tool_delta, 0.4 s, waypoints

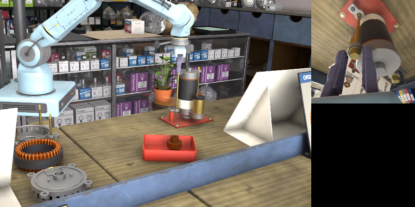R 100 303 1489, 0 100 0, 2 0 100, 24. Base. Camera 527, 1 29 96, 100 -3 0

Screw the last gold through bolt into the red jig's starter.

R509496500500500397500 B500500500
